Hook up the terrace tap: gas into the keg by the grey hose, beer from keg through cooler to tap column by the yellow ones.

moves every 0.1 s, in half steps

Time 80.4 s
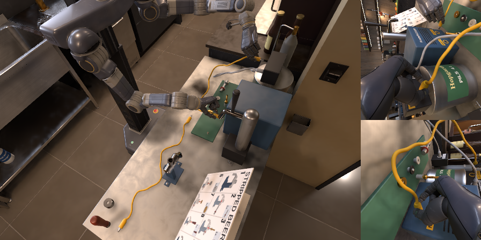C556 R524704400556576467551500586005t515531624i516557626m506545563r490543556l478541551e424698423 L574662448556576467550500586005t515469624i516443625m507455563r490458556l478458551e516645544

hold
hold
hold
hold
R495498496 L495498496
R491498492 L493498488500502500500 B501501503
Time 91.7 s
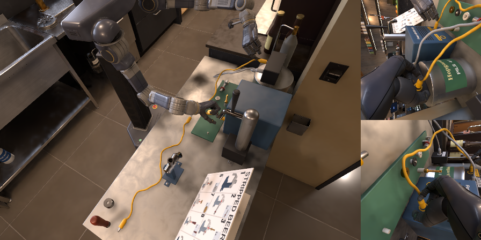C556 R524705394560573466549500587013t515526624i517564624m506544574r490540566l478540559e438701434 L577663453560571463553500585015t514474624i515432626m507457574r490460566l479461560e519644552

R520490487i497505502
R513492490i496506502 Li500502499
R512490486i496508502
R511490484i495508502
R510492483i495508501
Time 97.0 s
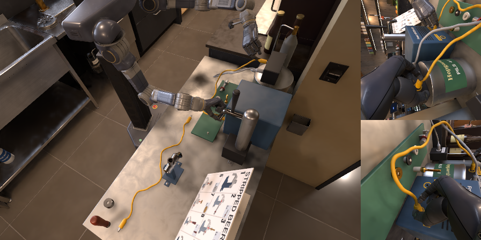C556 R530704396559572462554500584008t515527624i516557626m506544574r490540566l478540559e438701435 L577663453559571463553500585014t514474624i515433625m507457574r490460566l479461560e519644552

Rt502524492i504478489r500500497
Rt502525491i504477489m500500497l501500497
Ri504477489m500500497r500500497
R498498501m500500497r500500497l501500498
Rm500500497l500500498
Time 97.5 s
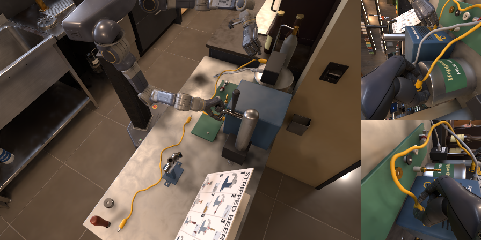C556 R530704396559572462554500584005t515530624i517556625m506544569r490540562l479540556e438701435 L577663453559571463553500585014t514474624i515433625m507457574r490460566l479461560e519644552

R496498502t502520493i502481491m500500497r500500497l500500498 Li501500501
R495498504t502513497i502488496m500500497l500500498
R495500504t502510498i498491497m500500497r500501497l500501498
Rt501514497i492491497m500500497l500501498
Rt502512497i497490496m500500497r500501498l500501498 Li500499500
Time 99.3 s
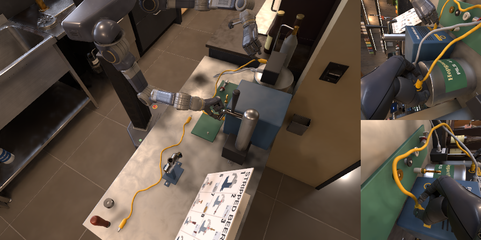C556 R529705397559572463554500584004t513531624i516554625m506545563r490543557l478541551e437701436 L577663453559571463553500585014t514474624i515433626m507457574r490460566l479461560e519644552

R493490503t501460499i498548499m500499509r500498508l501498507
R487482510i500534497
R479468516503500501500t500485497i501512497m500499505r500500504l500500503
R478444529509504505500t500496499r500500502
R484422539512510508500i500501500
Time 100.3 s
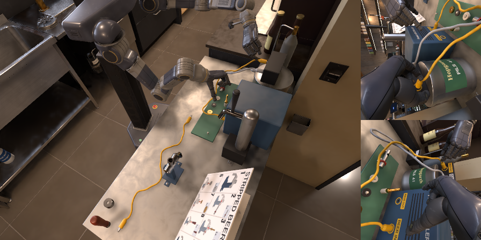C556 R533673412541587472571489570065t515492624i515601625m506543575r490540566l478539559e460690434 L577663453559571463553500585014t514474624i515433626m507457574r490460566l479461560e519644552

R568424536527530512500
R573430534526530510500
R577436532526532510500 Li500500499
R582442532526534509500
R585446531523534508500
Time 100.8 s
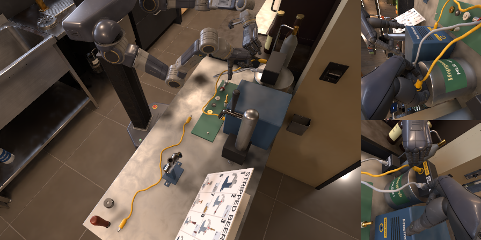C556 R553654422524596486589484542065t515492624i515601625m506543575r490540566l478539559e479670437 L577663453559571463553500585014t514474624i515433625m507457574r490460566l479461560e519644552

R589454529522534506500
R593462528521536504500
R596472526519536505500 Li500500501
R598484525519536503500
R588502521513532501500
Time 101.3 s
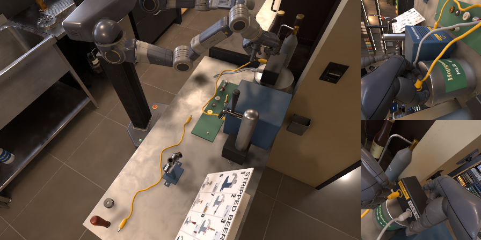C556 R579645430514599499599486507065t515492624i515601625m506543575r490540566l478539559e489647441 L577663453559571463553500585015t514474624i515432625m507457574r490460566l479461560e519644552

R573520512509526500500
R549536503506516499500
R525546498503508497500 Li501501500
R507542497
R494528502
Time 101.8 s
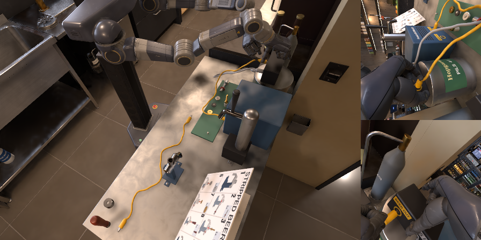C556 R591653432514599502599486492065t515492624i515601625m506543575r490540566l478539559e490643441 L577663453559571463553500585014t514474624i515432625m507457574r490460566l479461560e519644552

R489514505500500500500 L502502499
R487506506 L506502498
R487504506 L510500493
R488504507 L514498492
R487504510 L518496492i499500501
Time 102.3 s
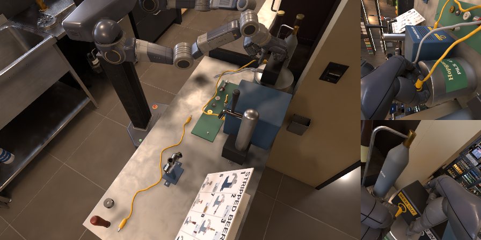C556 R589655433514599502599486492068t515492624i514605624m506543575r490540566l478539559e489647442 L578663452559572463554500584014t514474624i516434625m507457574r490460566l479461560e520644550

R486506513i501495502 L523496492499498498500i498498501
R486508513i502492503 L524494490
R490508511i503489504 L525492487i497495501
R492508508i504485506 L526490489
Ri505481507 L525488492i496492502
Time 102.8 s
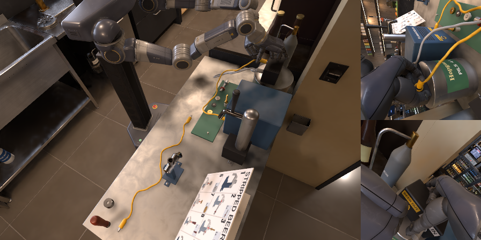C556 R586655435515599501598485491072t515492624i512614620m506543575r490540566l478539559e488650444 L579662451557573463555500583012t514474624i518438624m507457574r490460566l479461560e520642547

Ri506478508 L525490493i495491502
Ri506476508 L524494496i495490502e502488495
Ri506473509 L523494499i494489502e501492497
Ri506471509 L524496500i494489502
Ri507469509 L521502498i493490502
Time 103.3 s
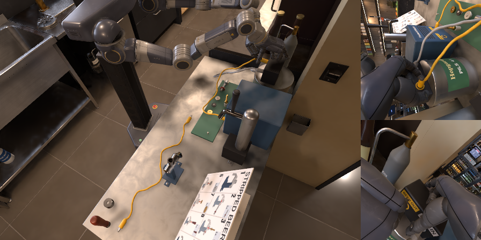C556 R587655435516599501598485490071t515492624i513613620m506543575r490540566l478539559e488650443 L580661452557573462555500583013t514474624i517434625m507457574r490460566l479461560e520641548

Ri507467509 L519504494i492490502
R491514510i506466508 L518504490
Ri503474504 L516506487i493491501
R509526492 L512508486
R521524482i501481502 L507508491i494490501
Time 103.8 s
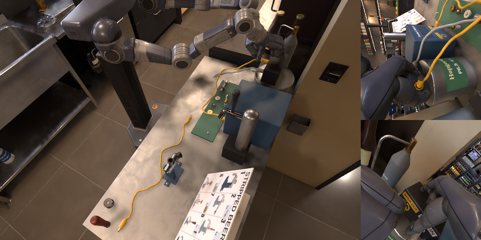C556 R587652436518598501598482492061t515492624i518593627m506543575r490540566l478539559e488649444 L580662452558572462554500584014t514474624i515434626m507457574r490460566l479461560e520642548

R520526481i501486502 L502506495
R517528479i499493501 L497504497
R515528478i498500500 L492504497
R515522478i496506499 L491502500i499502499
R509508485i496510498 L490498502i501508498
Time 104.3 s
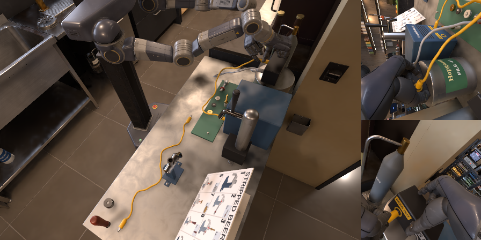C556 R592651432517598502598483493057t515492624i519584629m506543575r490540566l478539559e490642440 L579663452559571463553500585019t514474624i513424627m507456574r490460566l479461560e520643550

R504492489i496513497 L490496502i502508498
R499488494i497514497 L492496501i501505499
Ri498513497
R492494501
Ri500505499
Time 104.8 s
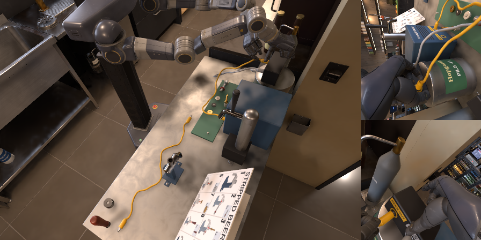C556 R593650431514599502599486492064t515492624i515599626m506543575r490540566l478539559e491637439 L578663452559572463553500585015t514474624i515432626m507457574r490460566l479461560e519644552

hold
hold
hold
R495500498
hold
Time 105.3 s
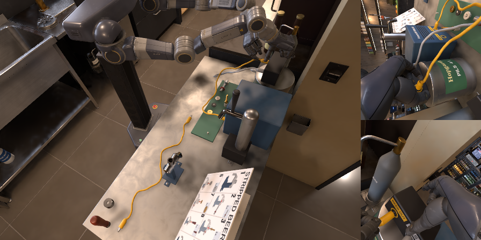C556 R593650431514599502599486492065t515492624i515600625m506543575r490540566l478539559e491637439 L578663453559572463553500585015t514474624i515432626m507457574r490460566l479461560e519643552

hold
hold
R496502502 L497500499
R498504505
R496512506
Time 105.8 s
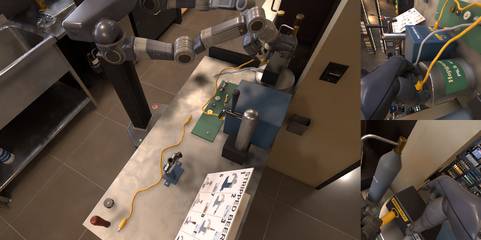C556 R593651431514599502599487492065t515492624i515600625m506543575r490540566l478539559e491637440 L578663452559572463553500585015t514474624i515432626m507457574r490460566l479461560e519644552

R491522504
R489522505 L503502501
R489518505 L507504501
R489510505 L508502499
R487504506 L510500498
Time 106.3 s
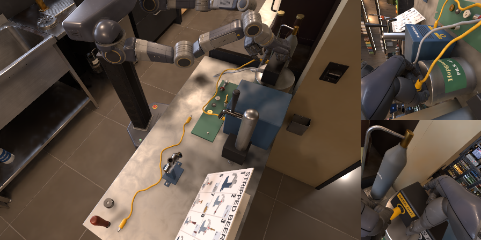C556 R591655432514599502599486492066t515492624i515603625m506543575r490540566l478539559e490644441 L579663452559572463553500585015t514474624i515432626m507457574r490460566l479461560e519644551

R484502509 L511498495i500501500
R482504514 L515496494
R481504517e496514517 L518494492
R482506519i503492503 L521490493
R484508518i504488505 L525486492i498497501
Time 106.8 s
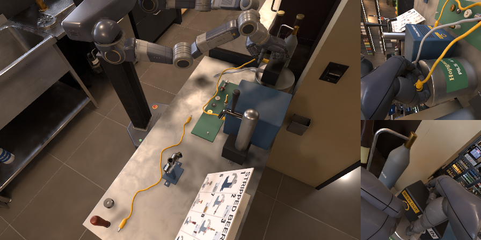C556 R588655435515599501598485491071t515492624i511613620m506543575r490540566l478539559e489648444 L581663451557573463555500584013t514474624i518436625m507457574r490460566l479461560e520642547

R487510516i505484506 L526484489i497496501
R490514513i506482507 L525486493i496494501
R499520503i504483506 L524494496i495493501
R502520499i504483505 L523502499i496492502
Ri503482505 L510508498i498497501
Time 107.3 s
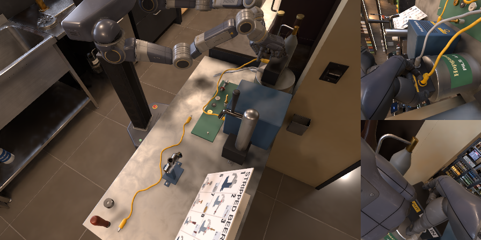C556 R587654436517598501598483492067t515492624i516604624m506543575r490540566l478539559e488650445 L584660451559571462554500584014t515474624i515433625m507457574r490460566l479461560e520640544

L501514502
Ri501486503 L498518501
L497520497i499499500
L494520492
L493518490
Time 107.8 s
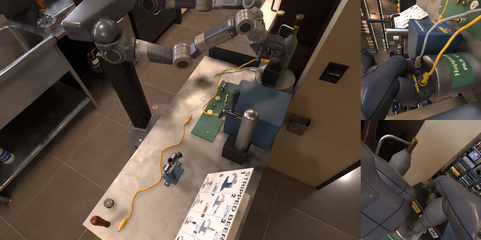C556 R587653436518598501598482492066t515492624i516601625m506543575r490540566l478539559e488650445 L584660450560570462553501585014t515474624i515433625m507457574r490460566l479461560e520641545

L494514492i499498500e500494496
L497512497i499497500
R496524500i502488502 L499512503
R509524490i502489502 L495518504
R521522478i501491502 L488522503
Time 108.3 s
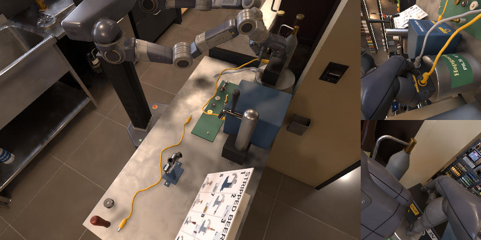C556 R589653435518598502598482492062t515491624i518595627m506543575r490540566l478539559e489648444 L584660451560570462553501585014t515474624i515434625m507457574r490460566l479461560e520641546

R522524475i500495500 L483522505i500498501
R519526474i499502499 L484516503
R518524475i499509497 L487506499i499496501
R513516479i498512497 L486504497
R507502486i498514496 L483502501i500497501
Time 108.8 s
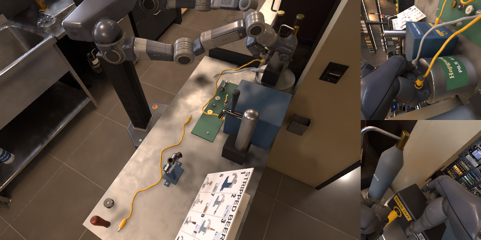C556 R594655431514599502599486493062t515491624i517595627m506543575r490540566l478539559e490640440 L581662452560571463552500585014t515474624i515434625m507457574r490460566l479461560e520643549

R502468495i497512496 L479500502i500496501
R494468501i498507498
Ri499503499
hold
hold
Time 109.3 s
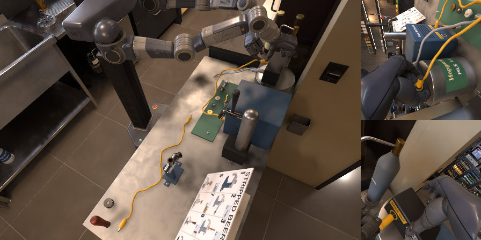C556 R594650431514599502599486492066t515491624i515602625m506543575r490540566l478539559e491634439 L579662452560571463553500585015t515474624i515431626m507457574r490460566l479461560e520643551

hold
Li500499500
Li500500499
hold
hold
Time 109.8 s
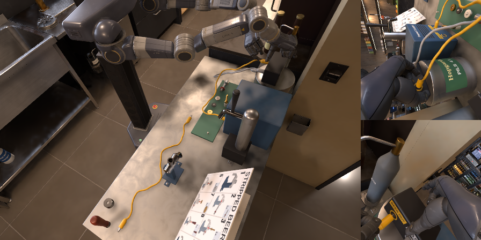C556 R595650431514599502599487492066t515491624i515602625m506543575r490540566l478539559e491634439 L579662452559572463553500585015t515474624i515431625m507457574r490460566l479461560e520643551

Li501501500
hold
Li501502500
Li500502500
hold
